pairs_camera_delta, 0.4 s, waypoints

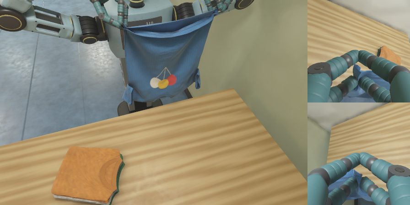R -99 -238 507, 52 84 14, -85 49 21, 0, tips 19 -3 131, 19 6 133, -19 7 132, -19 -7 132. L 210 -310 566, -11 99 2, -83 -8 -54, 0, tips 19 4 131, 19 -5 133, -19 -8 129, -19 7 128. Base. Camera 1567, 1 -60 -80

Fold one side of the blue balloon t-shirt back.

R: position x=-5 y=+3 z=+30 rotation rx=+0.8 ry=-0.4 rz=-0.1 thumb thumb_x=+0 thumb_y=+27 thumb_z=-19 index index_x=+0 index_y=-42 index_z=-35 middle middle_x=+0 middle_y=-42 middle_z=-34 ring ring_x=+0 ring_y=+42 ring_z=-34 | L: position x=-5 y=+3 z=+31 rotation rx=+3.9 ry=+0.7 rz=+2.3 thumb thumb_x=+0 thumb_y=-27 thumb_z=-19 index index_x=+0 index_y=+41 index_z=-35 middle middle_x=+0 middle_y=+32 middle_z=-23 ring ring_x=+0 ring_y=-31 ring_z=-22 | base forward=+1 left=+0 turn_left=+0.0
